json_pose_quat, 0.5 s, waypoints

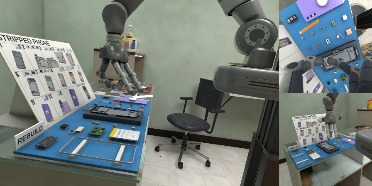R 540 142 104, -1 0 -100, -98 21 1, 8, tips 0 -17 158, 30 123 158, 0 15 160, -30 123 158. Base. Camera 192 749 240, 34 -92 -21, -93 -37 10
{"arm": {"position": [0.540, 0.142, 0.104], "rotation": [0.003, 0.628, -0.778, -0.002], "gripper": 0.008, "thumb": [0.000, -0.017, 0.158], "index": [0.030, 0.123, 0.158], "middle": [0.000, 0.015, 0.160], "ring": [-0.030, 0.123, 0.158]}, "base": [0.000, 0.000, 0.000]}

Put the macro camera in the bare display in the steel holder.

{"arm": {"position": [0.569, 0.117, 0.037], "rotation": [-0.002, 0.794, -0.608, -0.003], "gripper": 0.009, "index": [0.030, 0.125, 0.156], "ring": [-0.030, 0.125, 0.156]}}
